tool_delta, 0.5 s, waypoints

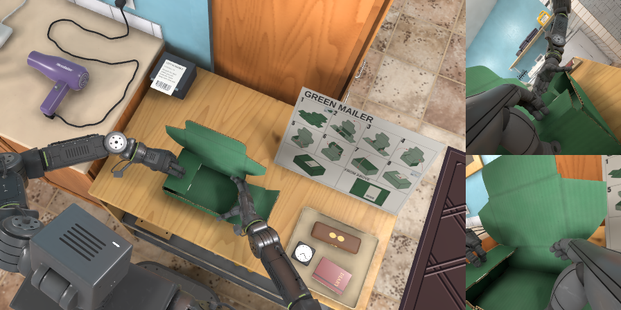R -2 1375 380, -77 55 33, 32 -10 94, 81, tips 15 -26 94, 17 104 94, 3 105 96, -9 106 92, -25 102 74. L -157 1374 457, 49 87 -8, -83 49 28, 38, tips 12 -16 104, 20 -66 105, 5 -66 104, -8 -34 54, -18 -33 49. Base. Camera 2230, 2 94 35, 100 -2 0

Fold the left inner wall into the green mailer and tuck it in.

R499500501500500500500t498501501i500500501m500500500r498499501l500499501 L501511511495500500478t501495500i500508500m500505500r500500500l500500500 B500500500
